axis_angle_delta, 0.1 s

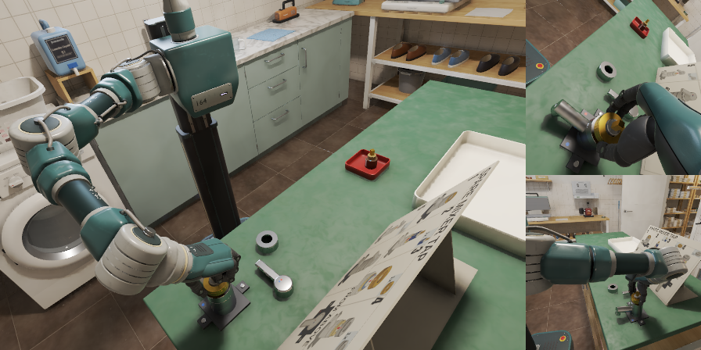R 586 -238 86, 0 -1 -100, -23 97 -1, 40, tips 16 18 124, 24 73 126, 6 74 125, -10 42 56, -22 41 51. Camera 955 -288 602, -70 36 -62, 54 84 -12

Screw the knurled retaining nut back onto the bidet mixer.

position: 0.1 0.0 -0.1; rotation: -0.01 -0.03 -1.00 27.7; gripper: 2.5; thumb: -0.1 1.8 -0.3; index: -0.2 -1.2 -0.2; middle: 0.0 -1.0 -0.3; ring: 0.0 0.1 0.0; little: 0.1 -0.1 0.1
